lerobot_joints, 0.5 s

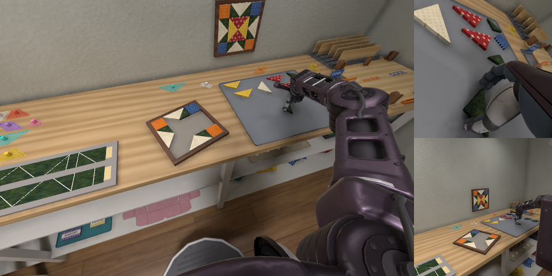R joints 85 54 -116 42 78 -42 56, 576 -555 20, 0 0 -100, 62 -78 0, 60, tips 12 3 104, 20 75 105, 6 76 105, -8 34 55, -18 33 50. Torso joints 621. Base. Head -17 52. Camera 123 -26 516, 59 -18 -78, -29 -96 0
{"j1.pos": 85.5, "j2.pos": 53.6, "j3.pos": -115.6, "j4.pos": 41.9, "j5.pos": 78.4, "j6.pos": -42.1, "j7.pos": 55.7, "grip.pos": 74, "thumb_x.pos": 12.3, "thumb_y.pos": 3.3, "thumb_z.pos": 104.4, "index_x.pos": 20.2, "index_y.pos": 75.3, "index_z.pos": 105.2, "middle_x.pos": 5.5, "middle_y.pos": 75.6, "middle_z.pos": 105.3, "ring_x.pos": -8.3, "ring_y.pos": 34.1, "ring_z.pos": 55.1, "little_x.pos": -17.9, "little_y.pos": 33.0, "little_z.pos": 49.9, "t1.pos": 621.2, "forward.pos": 0.0, "left.pos": 0.0, "turn_left.pos": 0.0, "pan.pos": -17.1, "tilt.pos": 51.6}

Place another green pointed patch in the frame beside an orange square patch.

{"j1.pos": 85.3, "j2.pos": 53.6, "j3.pos": -115.6, "j4.pos": 42.0, "j5.pos": 78.2, "j6.pos": -41.9, "j7.pos": 56.0, "grip.pos": 50, "thumb_x.pos": 12.4, "thumb_y.pos": 13.2, "thumb_z.pos": 104.4, "index_x.pos": 20.2, "index_y.pos": 65.0, "index_z.pos": 105.2, "middle_x.pos": 5.5, "middle_y.pos": 65.1, "middle_z.pos": 105.4, "ring_x.pos": -8.3, "ring_y.pos": 34.2, "ring_z.pos": 54.6, "little_x.pos": -18.1, "little_y.pos": 33.5, "little_z.pos": 49.9, "t1.pos": 621.2, "forward.pos": 0.0, "left.pos": 0.0, "turn_left.pos": 0.0, "pan.pos": -17.1, "tilt.pos": 51.6}
